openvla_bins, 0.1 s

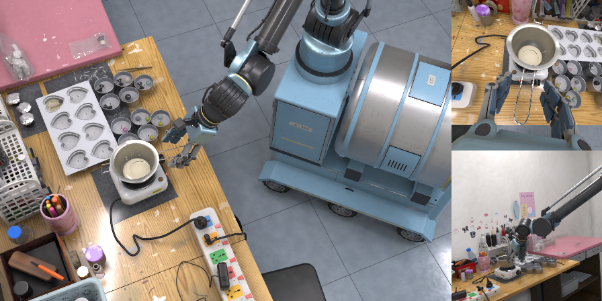R -139 0 1638, -57 52 64, -25 -85 47, 69. Camera 1554, 2 -50 -87

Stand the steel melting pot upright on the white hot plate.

134 121 118 128 128 128 221
